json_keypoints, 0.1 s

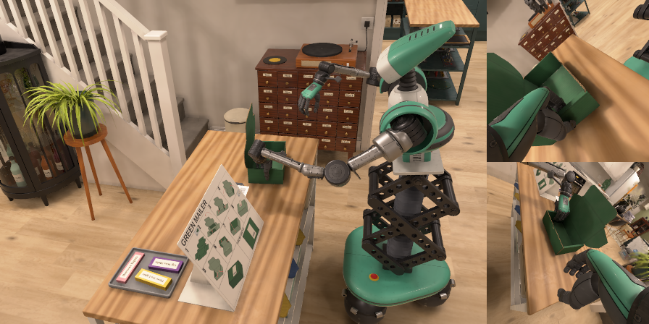R 454 -204 981, -1 1 -100, 67 75 1, 35, tips 15 23 124, 21 72 125, 4 74 125, -13 76 122, -27 77 110. L 594 174 840, -1 3 -100, 0 100 3, 3, tips 15 -36 124, 18 -55 125, 4 -54 125, -12 -53 121, -27 -51 109. Base. Camera 248 1603 1884, 25 -80 -55, -96 -26 -6
{"right": {"points": [454.7, -205.8, 1101.1, 435.3, -224.7, 980.9, 472.1, -183.4, 981.2], "thumb": [15.4, 22.7, 124.1], "index": [21.1, 71.6, 125.2], "middle": [3.8, 74.3, 125.2], "ring": [-13.0, 75.5, 121.9], "little": [-27.1, 77.4, 109.6]}, "left": {"points": [594.1, 170.1, 959.7, 593.5, 185.7, 840.1, 593.5, 162.3, 839.4], "thumb": [15.4, -36.1, 123.9], "index": [18.2, -55.0, 125.1], "middle": [4.4, -54.0, 124.8], "ring": [-12.0, -52.6, 120.8], "little": [-26.8, -51.1, 108.6]}, "base": [0.0, 0.0, 0.000]}

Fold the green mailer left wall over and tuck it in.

{"right": {"points": [453.2, -222.2, 1105.7, 428.3, -239.8, 985.8, 475.6, -202.5, 985.6], "thumb": [15.4, 19.0, 123.8], "index": [21.1, 74.1, 125.0], "middle": [3.9, 74.6, 125.2], "ring": [-13.0, 75.4, 121.9], "little": [-27.1, 77.3, 109.6]}, "left": {"points": [597.6, 173.3, 959.2, 598.0, 187.5, 839.7, 597.9, 167.5, 839.0], "thumb": [14.4, -35.1, 123.9], "index": [17.2, -55.0, 125.1], "middle": [4.4, -55.0, 124.8], "ring": [-12.0, -54.6, 120.8], "little": [-27.8, -53.1, 109.6]}, "base": [0.0, -0.1, 0.000]}
